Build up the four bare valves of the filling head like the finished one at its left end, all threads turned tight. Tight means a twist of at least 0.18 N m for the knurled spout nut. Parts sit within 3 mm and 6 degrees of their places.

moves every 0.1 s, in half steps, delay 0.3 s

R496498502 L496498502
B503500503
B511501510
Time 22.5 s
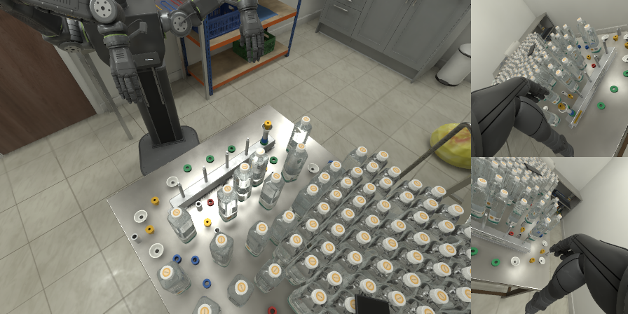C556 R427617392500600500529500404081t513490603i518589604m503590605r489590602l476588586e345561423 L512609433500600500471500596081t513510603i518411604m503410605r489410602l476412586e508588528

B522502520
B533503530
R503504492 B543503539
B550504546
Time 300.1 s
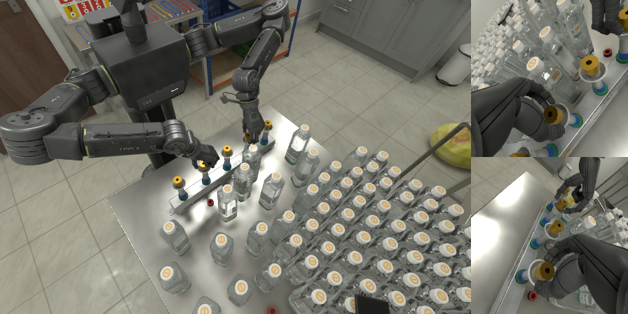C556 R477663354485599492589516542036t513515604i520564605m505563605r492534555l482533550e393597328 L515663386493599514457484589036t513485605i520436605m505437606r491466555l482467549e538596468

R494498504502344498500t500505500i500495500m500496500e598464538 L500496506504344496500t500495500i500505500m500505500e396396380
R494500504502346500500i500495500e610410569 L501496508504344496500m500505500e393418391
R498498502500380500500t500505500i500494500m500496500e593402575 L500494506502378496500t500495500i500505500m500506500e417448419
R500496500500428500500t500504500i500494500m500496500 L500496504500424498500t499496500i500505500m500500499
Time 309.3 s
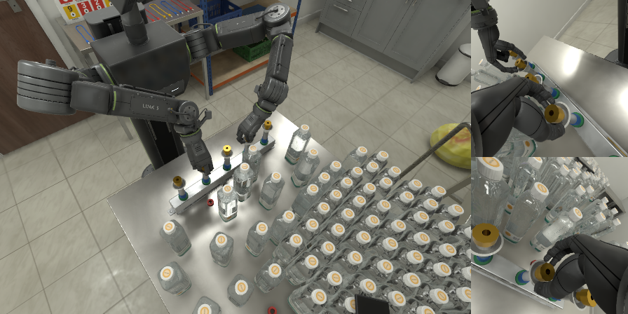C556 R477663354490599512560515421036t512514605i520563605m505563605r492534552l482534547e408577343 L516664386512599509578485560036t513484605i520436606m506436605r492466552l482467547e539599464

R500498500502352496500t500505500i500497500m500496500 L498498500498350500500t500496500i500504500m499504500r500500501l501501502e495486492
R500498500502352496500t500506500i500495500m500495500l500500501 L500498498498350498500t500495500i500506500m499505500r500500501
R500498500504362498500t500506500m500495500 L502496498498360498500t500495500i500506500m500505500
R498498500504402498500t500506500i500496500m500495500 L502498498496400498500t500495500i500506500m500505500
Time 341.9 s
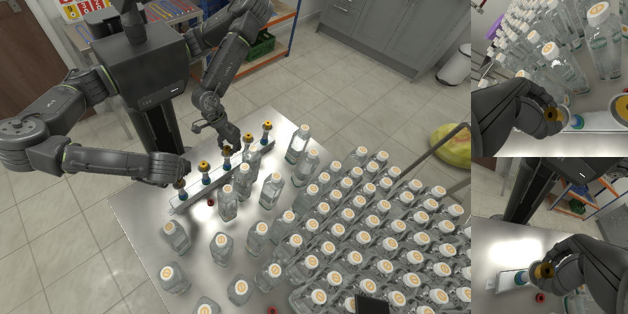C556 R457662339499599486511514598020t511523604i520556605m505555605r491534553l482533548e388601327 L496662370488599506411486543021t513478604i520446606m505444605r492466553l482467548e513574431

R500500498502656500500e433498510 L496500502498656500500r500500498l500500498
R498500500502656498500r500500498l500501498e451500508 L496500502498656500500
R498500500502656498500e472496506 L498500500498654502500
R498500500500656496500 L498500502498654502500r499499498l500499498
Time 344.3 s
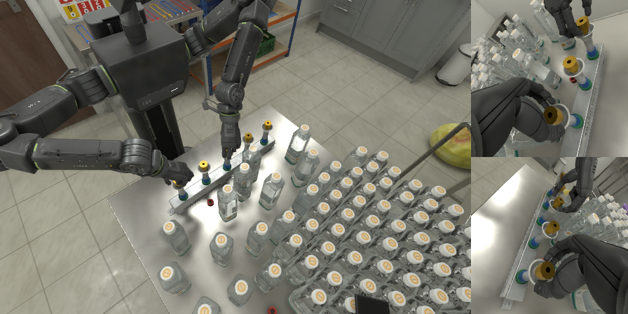C556 R457663338486599493588515545037t513515605i520564605m505564605r492534554l482533548e370603328 L495663370498599515486484598036t513485604i520436605m505436605r492467554l482467548e517571443

R498498504500354500500i500495500e599460510 L500496504498354498500i500504500m500505500
R496496502500392500500t500505500i500495500m500495500e577454514 L496496504500394498500t500496500i500504500m500505500l500500501
R496496502t500505500i500495500m500495500 L496498504500440498500t500501500i500504500m500505500
Rt500505500i500495500m500495500 Li500504500m500505500
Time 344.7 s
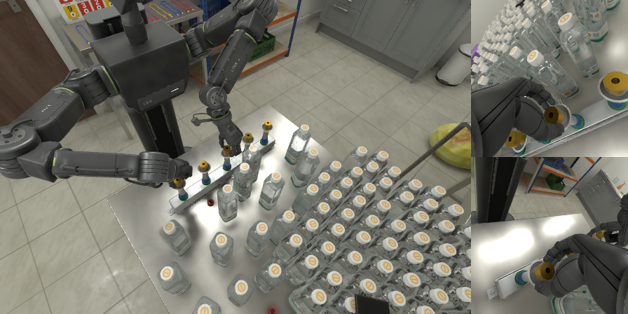C556 R457663339496599486526515595029t513518605i520560605m505561605r492534555l482532550e381606325 L497663370488599508419485556031t513482605i520439605m505440605r492467556l482468549e517575436

R500500502500494500500t500500499i500494500m500501500 Li500504500m500501500
Rt500505498i499498499m500498499l500500499 L498500502500498500500i500504500m500499500
Rt500511497i499496498m500496498r500500498l500500498 Li500502500
Rt500515496i498494498m500493498 Lt500494499m500504499
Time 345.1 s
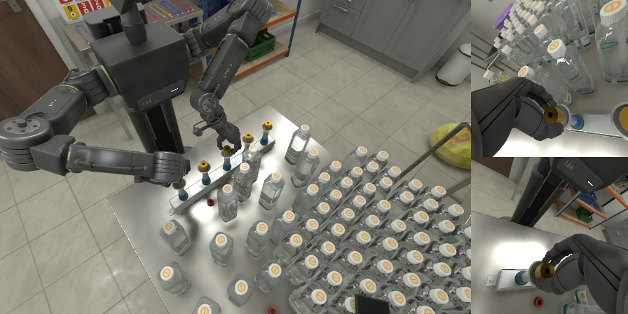C556 R457662339501599486491514599023t513521605i521556606m505557606r492534555l482532550e390600327 L496662370487599503404486524026t513482605i520444605m505444606r492467556l482467550e512575429

Ri499493498r500500497l501500498 Lt501489498i499504499m500507498r500500498l500500498
Rl501500498 Lt501486497i499506498m500509497r500500497l501500498
Rr500500498 Lt500491498i499505498m500506498
R500498502498530500500r500500498l500500498 L498498502500530500500t500493499i500504499r500500497l501500498
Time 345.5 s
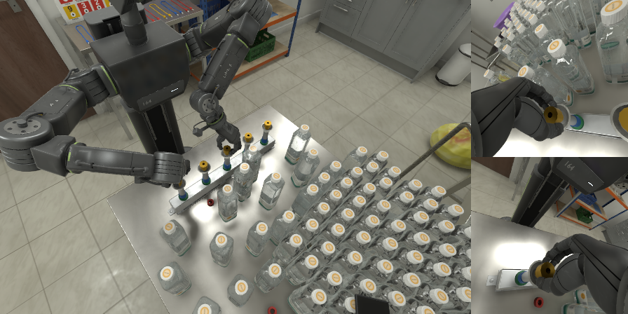C556 R457663339501599486490514599021t513523604i520556605m506557605r492534554l482532549e390601327 L496663370487599503404486523024t513480604i520445606m505444605r492467556l482467550e512575429

R502498502498578500500e460488501 L498498502500578502500i500503499
R502498502498620500500r500500498l500500498 L496498502500620502500r500500498l500500498
R502498502500644500500 L496498502500644500500t500493498r500500498l500500498
R502498500502652498500r500500498l500501498e416494507 L496500502498652500500t500492498i499504499m500506498r500500498e585560579
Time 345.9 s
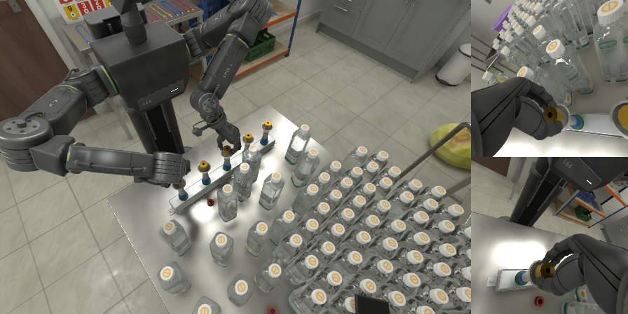C556 R457663339500599486498514599021t513523604i520556605m506557605r492533551l483533546e390600327 L496663370487599504406486530022t513479604i520445605m505444605r492467552l483467547e512575429

R502498500502656498500e423494510 L496500502498656500500t500490498i499505499m500507498r500500498l500499498
R502498500502656498500e435500509 L496500502498656500500t500489497m500508497r500499498
R502498500502656498500t502512497r500501499l500501499e452500508 L498498502498656500500i499506498
R500498500500654498500 L498500500498654502500t499490497l500499499
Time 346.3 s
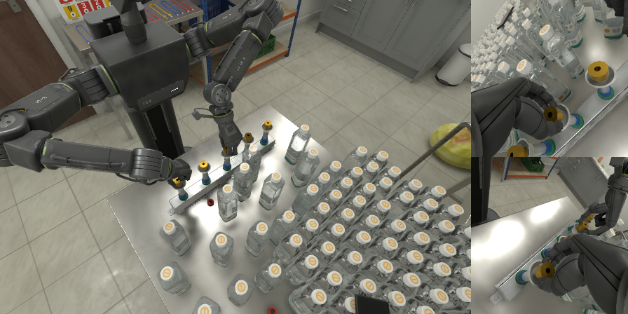C556 R457663339490599488560516579021t512523604i520556605m506557605r492533550l482533545e378598328 L496663370492599513445485582022t514478604i520445605m505444605r492467550l482467545e523579440

R500498500500656498500e504488504 L498500502498656502500
R500498498500656498500 L498498502498656504500r500499499
R500498498500658498500m499493497r499501499l500501499 L498498504498656504500
R498498498498658498500e583458507 L498498504500656504500e497566436
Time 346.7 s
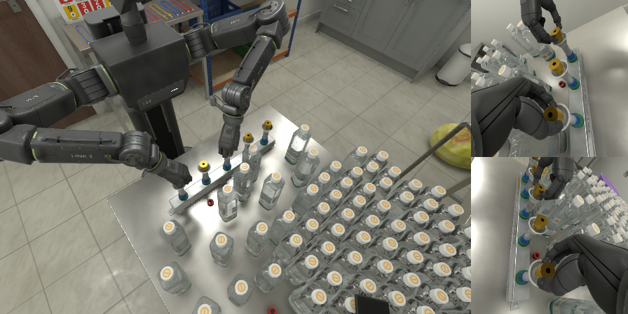C556 R457663339484599501599516494021t512523604i521556605m506557605r492534548l482534543e369597329 L496663370507599514538484591021t514479604i520446605m505445605r492466548l482466544e532590448

R498498498498656500500t503512497e606434521 L498498504500656504500t497490497i499505499m500506498e477536422
R498498498496624500500t501506499i499497499m500497499e595436528 L498498504500626504500t498495499i500503500m500503499e474506430
Rt499500500i500501500m501500501r501499501l500499501 L498498502t500501500i500501500m500501500
R500498500498502502500t500499500m501502501 L498498500500502502500t500501500i500499500m500499500
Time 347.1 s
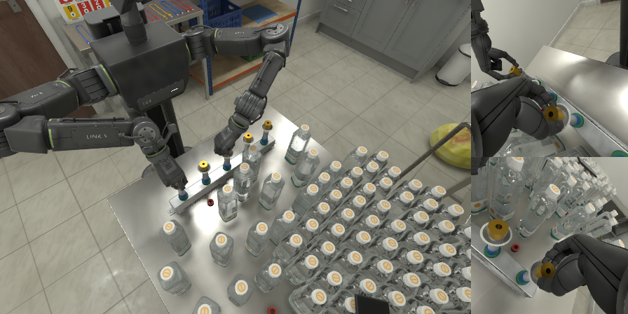C556 R457663339492599513559515421020t512523604i520556605m505556605r491535547l482535542e376593330 L496663370515599504594484530021t515478604i520445605m505445605r492465548l482466543e536605443

R500498502500432502500t501499500i500502500m500502500e457514494 L498498498502430500500t500502500m500499500e509478531
R500498504500382502500t501499500i500503500m500503500e420548479 L500498498502380500500t500502500i500498500m500498500
R500498504500356500500t501498500i500504500m500504500 L498498500500356500500t500504500i500497500m500497500
R498498504500348498500t500495499i500506500m500505500r499500503l500500501 L500498500500348500500t499505500i500494499m500493499r500500502l500500502e491420557
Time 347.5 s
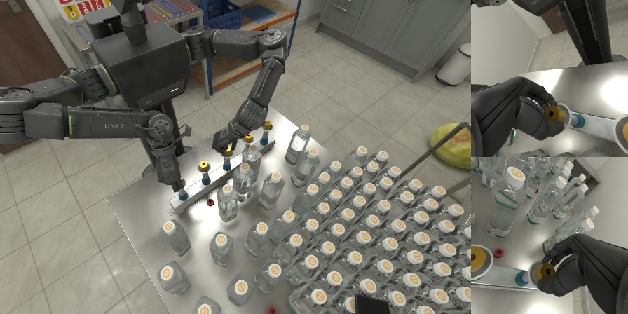C556 R458663338496599514528514405024t511520605i520556605m506558606r492534548l481534543e386586333 L496663370514599499599486495024t515480604i520444605m505444605r492465548l482466543e533606436

R498498502500346498500t500495500l501499504 L498498500498348500500t498503500i500495500m500494500r500501505l500501503
R498498502500350496500r500499503 L500498500498352502500l501502503e435366511
R500498500500356496500t501499500r500500504 L500496500496358502500l500501504
R500498502500360496500 L500496502498362502500r500500502e399376468
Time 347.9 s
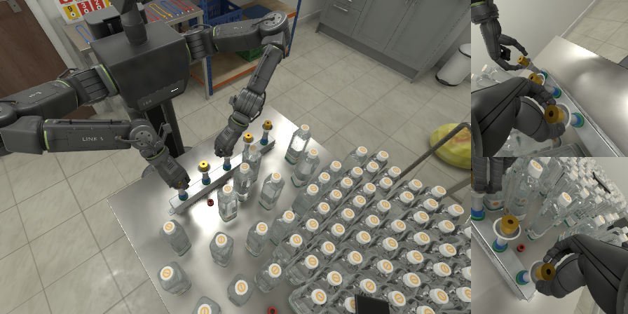C556 R457663339486599508586516452032t512517604i520562605m505562605r492534550l481534544e374593330 L496663370512599510574484566033t515484604i520439605m505439605r492465549l482466544e535598445

R500498502502362496500r500501503l500500501 L502496504498362502500e437436467
R498498504502360498500r500500502l500500501 L502498504498360500500r500500502l500500501e487502467
R500500506502356498500l500500501e565528485 L504498502498354498500r500500502l501500501e519546458
R500500506500350498500t500503500i500497500m500496500l500500502e581516489 L506498500498348498500t499497500i500503500m500504500
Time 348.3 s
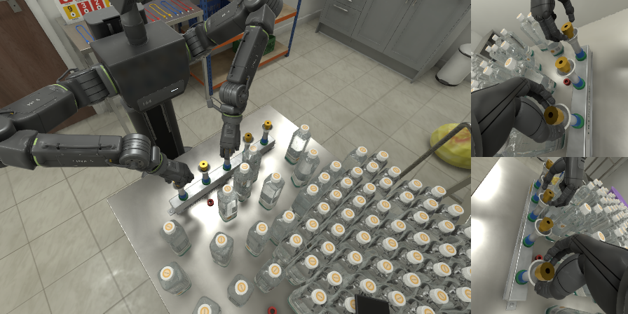C556 R457663338485599495594516529036t513515604i520563605m505564605r492534554l482533547e369601328 L496663370501599515504485599036t513485604i520437605m505436605r492466553l482467548e522576445

R500500506500346498500t500505500i500496500m500495500e592488498 L504498502498346498500t499495500i500505500m500505500
R496498504500356498500i500496500m500495500e597460510 L500496504498356498500m500505500e458504425
R496496504500398500500t500504500i500496500m500495500 L496498504500398498500t500496500i500505500m500505500
R498496502500444500500t500503500i500496500m500495500e545470510 L496498504500444498500t500502500i500505500m500505500
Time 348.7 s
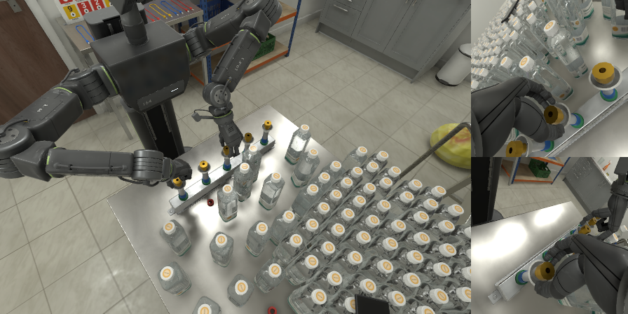C556 R457663338493599487545515588033t513517604i520562605m505562605r492534555l482533549e378606326 L496663370490599511431485571033t513483604i520438605m505438605r492466555l482467550e521577439

Rt500503500i500496500m500495500 L498500504500478500500i500505500m500505500
Rt500499500i500496500 Li500505500m500501499
Rt500501500i499499500m500498499 Lt501498500i499501500m500502499
Rt500507498i499497499m500496498r500500499l500500499 Lt501492499i499503499m500504498r500500499
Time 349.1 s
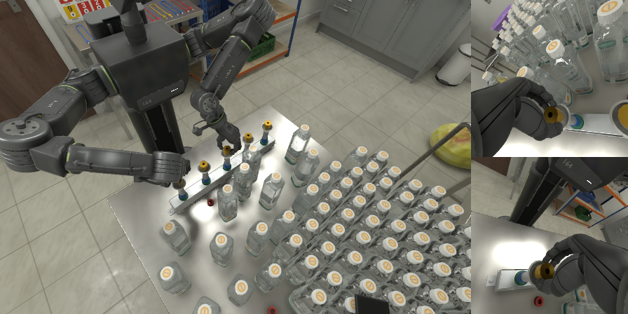C556 R457662339501599486492514599024t513521604i520557605m505556606r492534555l482533550e390601327 L496663370487599503404486525025t512481604i520444605m505443606r492466555l483467550e515577430

Rt501512497i499495498m500493497r500500497l500500498 Lt501487498i499505498m500507498r500500497l500500498
R498500502500502500500t501513497i499494498l501500498 L496500502500502500500t501487497i499507497m499508497
R498500502500534500500i499493498m500492497l501500498 L496500502500534500500i499507498m499509497l500500498
R500500502500582500500r500500498l501500498e456492502 L496500500500582500500r499500498l500500498e533508539
